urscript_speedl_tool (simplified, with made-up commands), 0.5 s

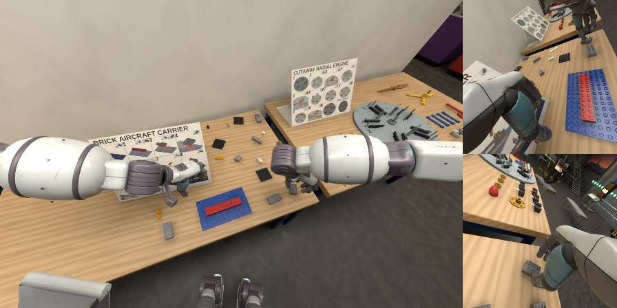R 291 679 307, -1 100 0, 99 1 -12, 43, tips 21 26 153, 30 89 154, 6 90 154. L -156 623 290, -1 100 1, -59 0 -81, 75, tips 21 -10 153, 30 -105 155, 6 -106 154. Base. Camera 734, 0 81 58, 100 0 0

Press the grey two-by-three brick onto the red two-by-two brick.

right: speedl(in_tool([0.001, 0.001, 0.057, 0.00, 0.00, 0.00]), a=5)
right: rq_move(181)
right: set_thumb([0.000, 0.013, 0.000])
right: set_index([0.000, -0.008, 0.001])
right: set_middle([0.000, -0.009, 0.000])
left: speedl(in_tool([-0.035, 0.004, -0.004, 0.00, 0.01, 0.45]), a=5)
left: rq_move(95)
left: set_thumb([0.000, 0.000, 0.000])
left: set_index([0.000, 0.000, 0.000])
left: set_middle([0.000, 0.000, 0.000])
set_base([0.000, 0.000, 0.000])
